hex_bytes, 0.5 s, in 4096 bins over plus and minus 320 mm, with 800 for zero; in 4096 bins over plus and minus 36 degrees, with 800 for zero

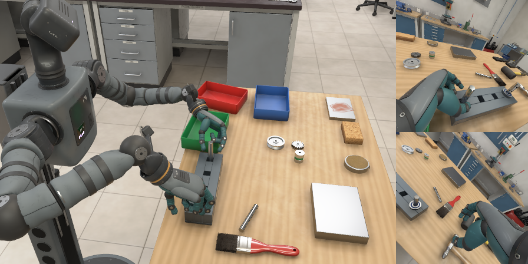R -29 684 648, -1 100 1, 100 1 8, 48, tips 15 15 124, 24 78 125, 6 79 125, -10 40 66, -21 39 59. L 39 796 1028, -13 57 -81, -99 0 16, 24, tips 15 -20 125, 15 -74 125, 6 -44 74, -10 -40 66, -21 -39 60. Camera 881, -1 58 81, 100 1 0

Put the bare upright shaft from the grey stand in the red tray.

8008008008008008007E38008008008008008008008008008008008008008008007DF7F8861800800800DFC8027D27FD8008297FC800800800800800800800800800
